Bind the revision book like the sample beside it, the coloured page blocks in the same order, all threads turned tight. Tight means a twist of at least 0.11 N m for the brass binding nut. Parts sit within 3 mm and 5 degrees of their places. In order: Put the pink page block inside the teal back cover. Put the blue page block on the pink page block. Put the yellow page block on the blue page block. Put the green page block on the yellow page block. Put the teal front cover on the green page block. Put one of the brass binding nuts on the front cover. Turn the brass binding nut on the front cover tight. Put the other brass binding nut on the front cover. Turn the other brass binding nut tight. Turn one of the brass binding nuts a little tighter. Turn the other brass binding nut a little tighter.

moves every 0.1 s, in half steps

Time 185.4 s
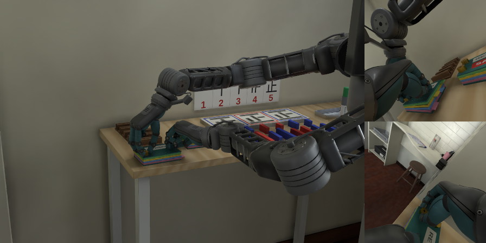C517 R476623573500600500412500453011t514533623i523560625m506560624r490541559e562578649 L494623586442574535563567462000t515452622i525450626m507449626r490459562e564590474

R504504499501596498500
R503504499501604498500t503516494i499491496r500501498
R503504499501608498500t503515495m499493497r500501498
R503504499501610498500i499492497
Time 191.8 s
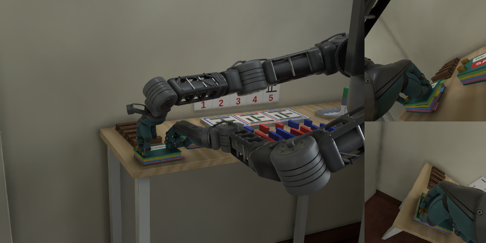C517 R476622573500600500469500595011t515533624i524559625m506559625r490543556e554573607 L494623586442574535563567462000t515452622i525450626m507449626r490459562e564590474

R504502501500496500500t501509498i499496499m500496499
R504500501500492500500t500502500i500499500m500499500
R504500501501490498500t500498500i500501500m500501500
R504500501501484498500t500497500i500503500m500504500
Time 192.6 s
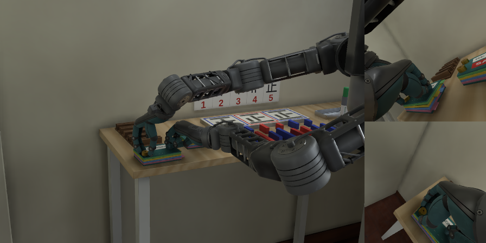C517 R476622573500600500423500563026t515526624i524568625m506567625r490541560e555576627 L494623586442574535563567462000t515452622i525450626m507449626r490459562e564590474

R501498498499396502500r500499505
R503498499499396502500r500499504
R503500499500396500500e521494572
R501498498497400501500r500500501
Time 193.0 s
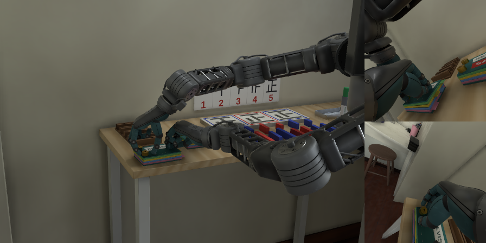C517 R477623573501600501400501491027t515526624i524568625m506568625r490540565e560576645 L495623586442574535563568462000t515451622i525450626m507449626r490459562e564590474

R498494499497408501500r500500501e511484537
R500496500497416501500
R498496499497420501500
R498500499499420502500
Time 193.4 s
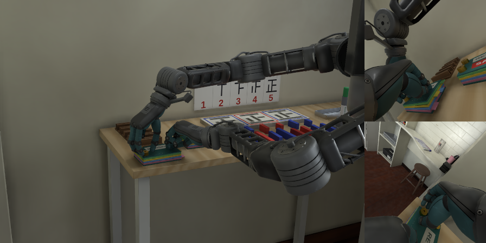C517 R477622573500600500426501433027t515526624i524568625m506568625r490540566e561574650 L494623586442574535563567462000t515451622i525450626m507449626r490459562e564590474

R498498499499420502500
R501502498499418502500
R501506498499414502500
R501508498501426503500
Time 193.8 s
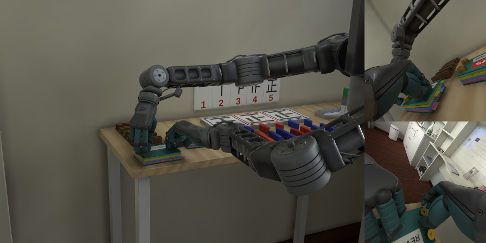C517 R476623573500600500479500402027t515526624i524568625m506568625r490540566e557575639 L494623586442574535563568462000t515451622i525450626m507449626r490459562e564590474

R501504498502460501500
R502502501502488501500
hold
R502500501500500500500
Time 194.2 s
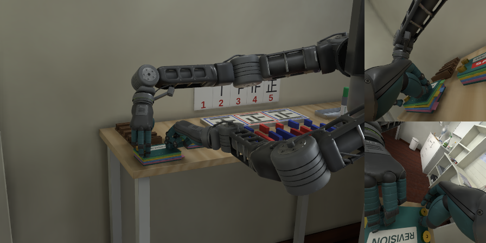C517 R476623573500600500497500400027t515526624i524568625m506568625r490540566e555573632 L494623586442574535563567462000t515452622i525450626m507449626r490459562e564590474

hold
hold
R501502498500504500500t500504500i500496500m500496500
R501502496500508500500
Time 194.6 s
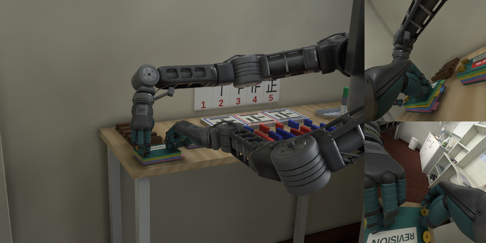C517 R476623573500600500495500400023t515528624i524566625m506566625r490540566e555573633 L494623586442574535563567462000t515452622i525450626m507449626r490459562e564590474

R503502499500510500500i500496500m500496500
R502500501500510500500t500498500i500495500m500495500
R502500501500510500500t501502500i499499500m500499500e501496515
R503502499500514500500t501511498i499496499m500496499r500500498
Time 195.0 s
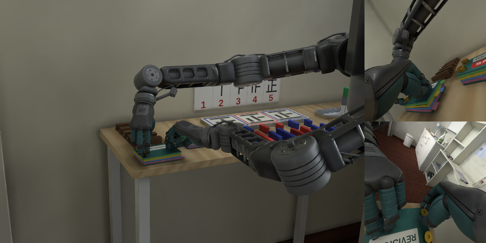C517 R476623572500600500487500401018t515529624i524562625m506562625r490540566e556574636 L494623586442574535563567462000t515452622i525450626m507449626r490459562e564590474

R500502500500540500500t502519495i499493498m499493497r500500497
R502502501499568497500t502522493i499491497m499491496r500500497
R504500499498580499500t502520493r500500497
R503500497498580499500t503520493i498491497m500491496r500500497
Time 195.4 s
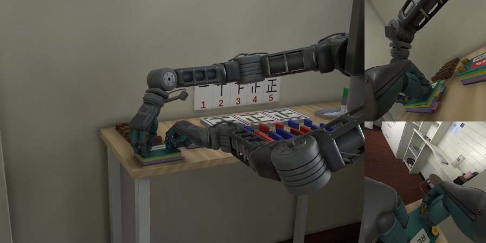C517 R476623573500600501442500419010t514534623i524559624m505560624r490540562e560574646 L494623586442574535563567462000t515452622i525450626m507449626r490459562e564590474

R503500497498580499500r500500497
R503500499499580497500r500500497
R503502499499582497500t504518494r500501497
R503502499499588497500t504516494i499492497m500491496r500501497
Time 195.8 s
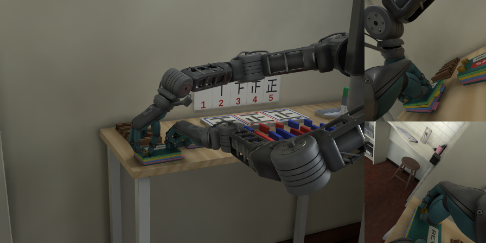C517 R476623573500600500406500466010t514534623i523559625m506560624r490541558e561573650 L494623586442574535563567462000t515452622i525450626m507449626r490459562e564590474

R503504499501596498500t504514495i499493497m500493497
R503504499501602498500t504512496i499494498m500494498r500501499
R503504499501604498500m500493497r500501499
R502504501501604498500r500501499
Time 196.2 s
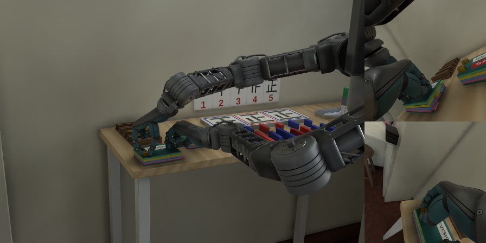C517 R476623573499600499408500539011t515534623i524559625m506560624r490542556e557575638 L494623586442574535563567462000t515452622i525450626m507449626r490459562e564590474

R502504501501604496500t503511497i498493498
R502504501501602496500m500494498e484490388
R502504501501598496500t502513496
R504504501501582498500
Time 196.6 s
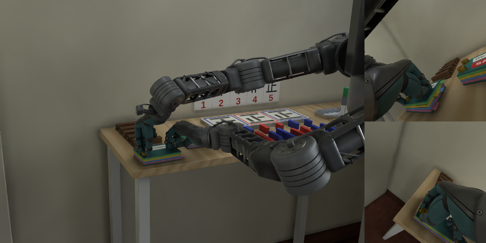C517 R476623573499600499457501590011t515533624i524559625m506559624r490543556e554574616 L494623586442574535563567462000t515451622i525450626m507449626r490459562e564590474

R506504500503546499500t503512496i499495498m500496498
R506504502503516499500
Rt503510497
R504504501t502512496
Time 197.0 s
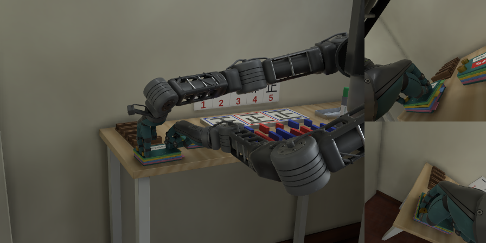C517 R476623573499600500469500595011t516533624i524559625m506559624r490543556e554573608 L494623586442574535563567462000t515452622i525450626m507449626r490459562e564590474

Rt502515495i498492497m500494498
Rt501510497i499495498m500496498
R504502501501496498500t500502500i500499500m500499500
R504500501501492498500t500498500i500502500m500502500
R504500501501490498500t500496500i500504500m500504500
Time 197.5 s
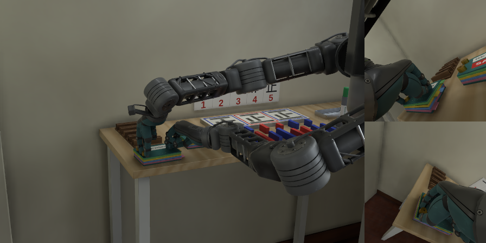C517 R476623573500600500466499594013t516532624i524560625m506560624r490543556e554573609 L494623586442574535563567462000t515452622i525450626m507449626r490459562e564590474

R502500501500478500500t500495500i500505500m500506500r500500501
R503500499500444500500t499495500i500506500m500506500r500499505
R502500501500412500500m500504501e504512606
R504500501500398500500m501502501r500499505
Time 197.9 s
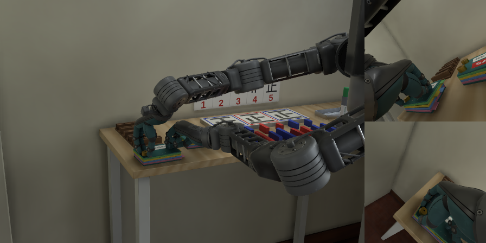C517 R476623573500600501433500574025t515526624i524567625m506566624r490542560e554575622 L494623586442574535563567462000t515451622i525450626m507449626r490459562e564590474

R502498501500396500500i500501501m501501501r500499505e516498608
R503500499500396500500r500499505
R501498498497396501500
R501498498497398501500e520494567
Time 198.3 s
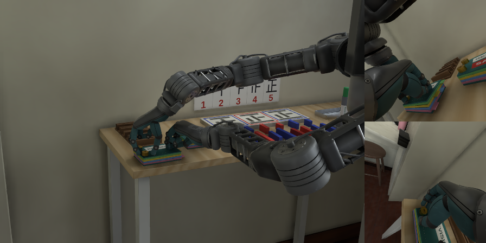C517 R477623573500600501400500506027t515526624i524568626m507567625r490540565e559575643 L494623586442574535563567462000t515451622i525450626m507449626r490459562e564590474

R500498500497402501500
R500496500497410501500e509484532
R498498499499418502500
R496498499499422502500
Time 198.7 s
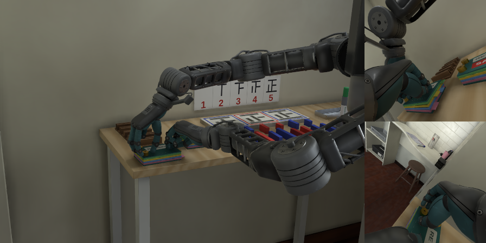C517 R477623573500600501419500442027t515526624i524568626m507567625r490540566e561572650 L494623586442574535563568462000t515452622i525450626m507449626r490459562e564590474

R498500499500422500500
R500498500500422500500
R501502498499420502500
R501506498499416502500
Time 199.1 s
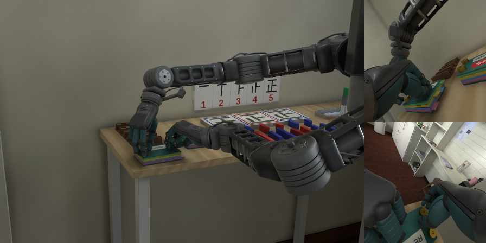C517 R476623573500600500457500409027t515526624i524568626m507567625r490540566e558574643 L494623586442574535563568462000t515452622i525450626m507449626r490459562e564590474

R503506497500430500500
R503502497500462500500
hold
hold
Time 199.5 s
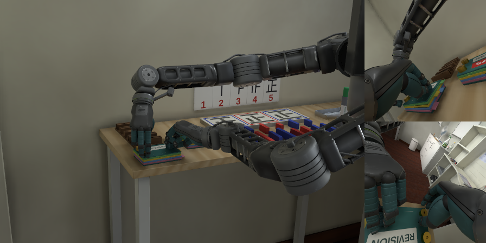C517 R477623572500600499497499400027t515526624i524568626m507567625r490540566e555573632 L494623586442574535563567462000t515451622i525450626m507449626r490459562e564590474

R500500500502500501500
hold
hold
R502502501500504500500t500504501i500494500m500495500
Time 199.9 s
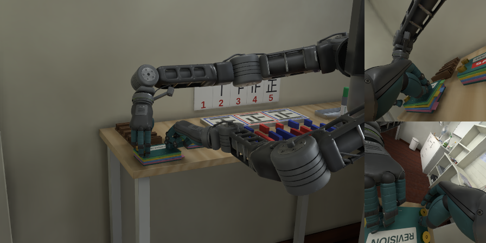C517 R476623573500600500497500400027t515526624i524568626m507567625r490540566e555572632 L494623586442574535563567462000t515451622i525450626m507449626r490459562e564590474

R503502499500508500500
R503502499500510500500t500505500i500493500m500495500
R503502499500510500500t500502499i500498499m500499499
R502502501500510500500t501507498i499497499m500498499r500500499
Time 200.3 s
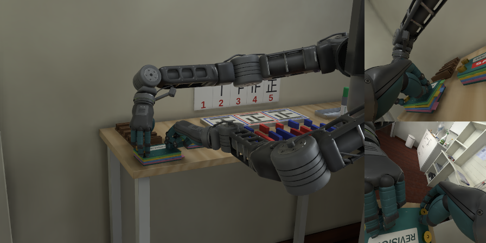C517 R476623573500600500490500401018t515529625i524561626m507562625r490540566e556573635 L494623586442574535563567462000t515452622i525450626m507449626r490459562e564590474

R503500499498514499500t501514496i499495498m499495498r500500497e504498520
R500500500498540499500t502522493i498491497m499491497
R500500500500568500500t502522493m499492497r500500497
R503500499500580500500i498491497m500492497r500500497
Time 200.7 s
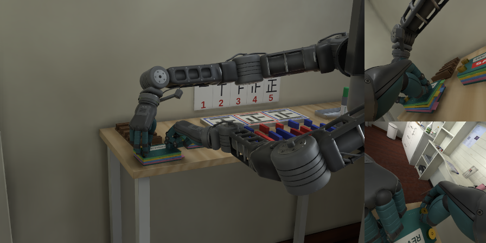C517 R476624573500600500469500405012t515533624i523559625m506560624r490541563e558574644 L494623586442574535563567462000t515451622i525450626m507449626r490459562e564590474

R503500499498582499500i499490497m500491496
R501500498496580499500t502518493i499491497r500500497
R502502501499580497500t502517494i499493497m500492496
R502502501499582497500t502514495i499495498m500493497r500501497
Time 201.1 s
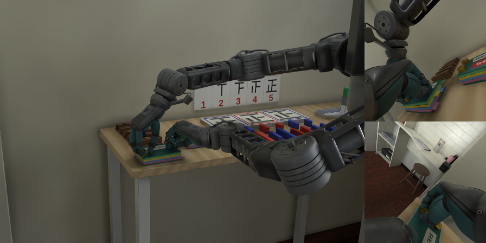C517 R476623573500600500416500445011t514534624i524558625m506561625r490541559e561572650 L494623586442574535563567462000t515452622i525450626m507449626r490459562e564590474

R503502499499588497500t502512496m500493497
R502502501501596498500r500501498
R502504501501602498500m499492497r500501499
R502504501501604498500r500501499
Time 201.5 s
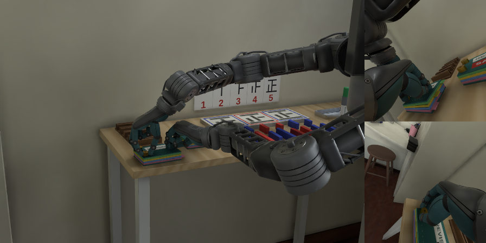C517 R476623573500600500401500512012t515533624i524559625m507561625r490542557e558573642 L494623586442574535563567462000t515451622i525450626m507449626r490459562e564590474

R504504501501604498500
R504504501501604498500
R504504501501602498500t502513496i498493498m500492497e488494393
R504504501501596498500
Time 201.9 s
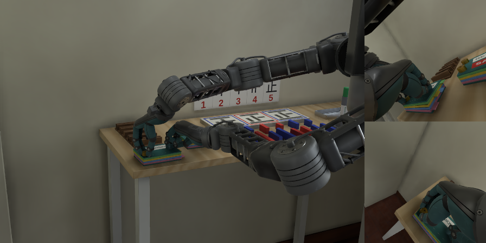C517 R476623573499600500436500577011t515533624i524559625m506560625r490543556e554574621 L494623586442574535563567462000t515451622i525450626m507449626r490459562e564590474

R504504501501580498500
R506504502501546498500
hold
Rt500512496i499494498m499494497
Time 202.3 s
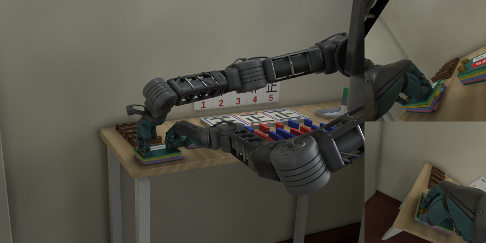C517 R476623573499600500470500595012t516533624i523559625m506560624r490543556e554572607 L494623586442574535563567462000t515452622i525450626m507449626r490459562e564590474

Rt499511497i499495498m499495498r500501500
Rt500507498i499496499m500497499
R504502501499494497500t500502500i500499500m501499500r500499500
R504502499499490497500t500499500i500501500m501502500r500499500
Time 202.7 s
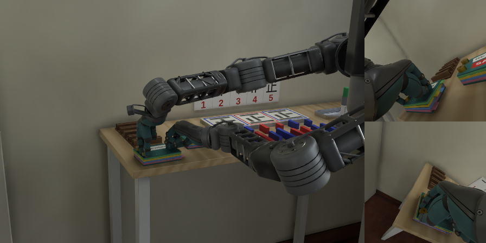C517 R476623573500600500468500595014t516532624i524560625m507560625r490543556e554572608 L494623586442574535563567462000t515452622i525450626m507449626r490459562e564590474

R504500501500488500500t500497500i500503500m500504500
R504500501500476500500t500495500i500507500m500506500r500500501
R503500499500444500500t499494500i500508500r500499505
R500500500500412500500t499497500i500505500m500504500r500499505e504508606
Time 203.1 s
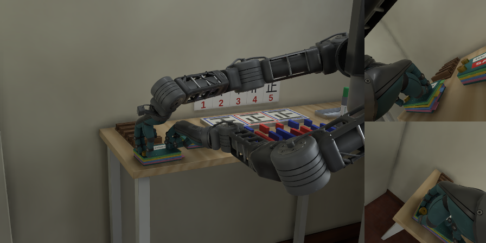C517 R476623573500600500441500581026t516526624i524567625m507566625r490542559e554573616 L494623586442574535563567462000t515451622i525450626m507449626r490459562e564590474

R502500501500398500500r500499506
R504500499500396500500r500499505e517498610
R503502497498394499500m500500501r500499504
R501500498497396501500
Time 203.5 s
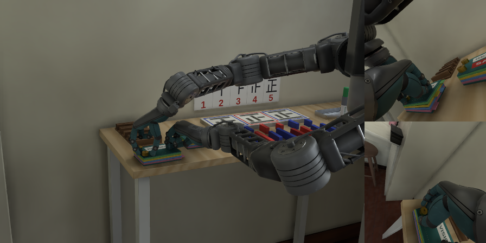C517 R476623573500600501401500516027t515526624i524568625m507568625r490540565e557573639 L494623586442574535563567462000t515452622i525450626m507449626r490459562e564590474

R502498501499398502500r500500501e522492570
R500496500499402502500
R498496499497410501500e509482532
R498500499497418501500
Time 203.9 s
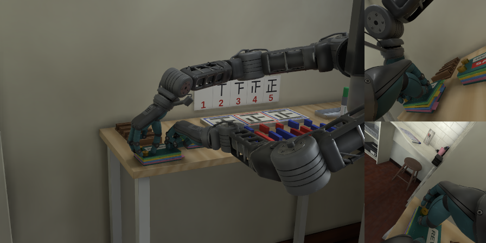C517 R477623573500600501414500448027t515526624i524568625m507568626r490540566e560571650 L494623586442574535563568462000t515451622i525450626m507449626r490459562e564590474

R498498499497424501500
R500500500498424499500
R501500498500424500500
R501502498501420503500
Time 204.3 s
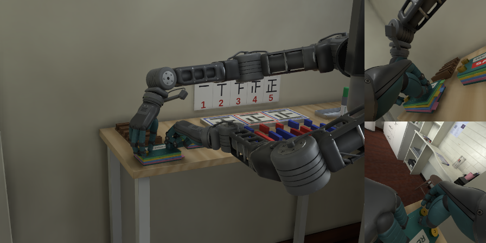C517 R477623573500600500456500410027t515526624i524568625m507568626r490540566e559573646 L494623586442574535563567462000t515451622i525450626m507449626r490459562e564590474

R499504497501416503500
R501504498499426502500
R501502496500458500500
R502502501
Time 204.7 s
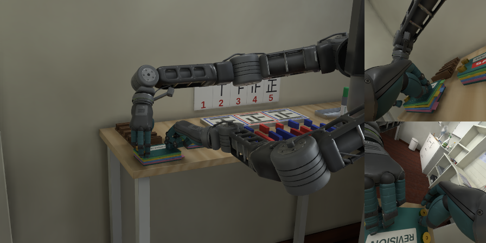C517 R476623572500600499496499400027t515526624i524568625m507568626r490540566e555572632 L494623586442574535563567462000t515451622i525450626m507449626r490459562e564590474

hold
hold
hold
R503500499500504500500t500503500i500497500m500496500
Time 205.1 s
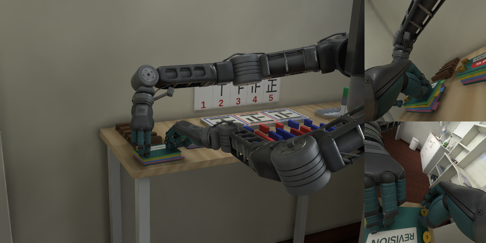C517 R476623572500600500496500400027t515526624i524568625m507568626r490540566e555572632 L494623586442574535563567462000t515451622i525450626m507449626r490459562e564590474

R503500499500508500500t500505500i500495500m500494500
R502502501500510500500i500495500m500494500
R502502501500510500500t500499500i500495500m500496500
R502502501500510500500t500503499i500499500m500499499
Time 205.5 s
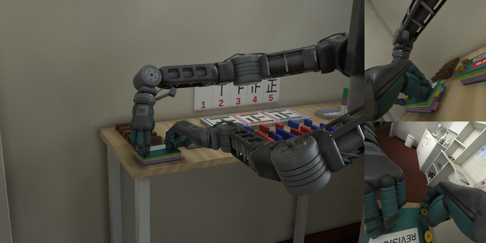C517 R477623572500600500489500401018t515528624i524562625m507561626r490540566e556573635 L494623586442574535563567462000t515452622i525450626m507449626r490459562e564590474

R501500498500514500500t500510497i499497498m499496497r500500498
R500500500500538500500t501520494i499492497m499491496r500500497e513500544
R502500501498566499500t502523492i498491497m499490496r500500497
R503500499498578499500i499492498m500492497r500500497
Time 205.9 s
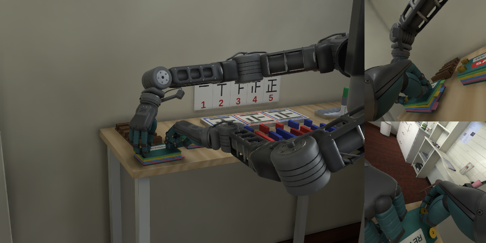C517 R476624573500600501456501410011t515533623i523560624m506559624r490540563e558573644 L494623586442574535563567462000t515452622i525450626m507449626r490459562e564590474

R503500497498578499500t502520493r500500497
R503500497498576499500i499491497m500491496r500500497
R503500497498576499500t502519493i498492497r500500497
R503502499499578497500t502518494i498493497m500492496r500501497
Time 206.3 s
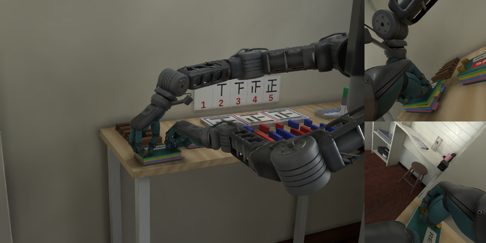C517 R476623573499600500414500449011t515533624i523559624m506559624r490540559e560571651 L494623586442574535563567462000t515452622i525450626m507449626r490459562e564590474

R503502499499582497500t502516495i498494498m500492497
R503502499499592497500i499493498r500501498
R503504499501600498500t502515495r500501499
R503504499501604498500m500492497
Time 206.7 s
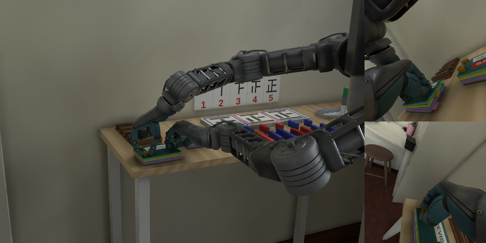C517 R476623573499600500401499515011t515533624i524560625m506559625r490542556e558572644 L494623586442574535563567462000t515452622i525450626m507449626r490459562e564590474

R503504499501606498500t502513496i499494498m500493497r499501499
R502504501501606496500
R502504501501602496500t502512496e485496390
R504504501501598498500i499495498m499494497
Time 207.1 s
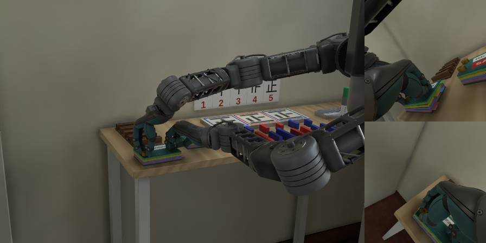C517 R476623573499600499438500579012t515532624i524559625m507559624r489543556e554572624 L494623586442574535563567462000t515452622i525450626m507449626r490459562e564590474

R504504501501590498500m499494498
R504504499501558496500t502515495i499495498
R504504499501522498500t502518494i498493498m500493497
Ri498492497m500492496
